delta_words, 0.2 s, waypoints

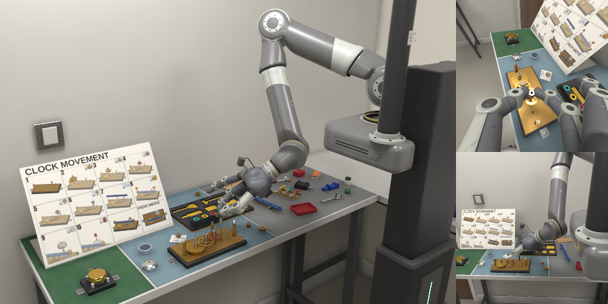R -16 605 1179, -78 61 -14, -21 -3 98, 6, tips 0 -17 176, 30 95 177, 0 13 178, -30 95 176. Camera 1599, 0 34 94, 100 0 0

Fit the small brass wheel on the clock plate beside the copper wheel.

R left 1 down 6 near 1 tipaway 1 tipright 1 close 6t500512495i500500500m500482492r500500500
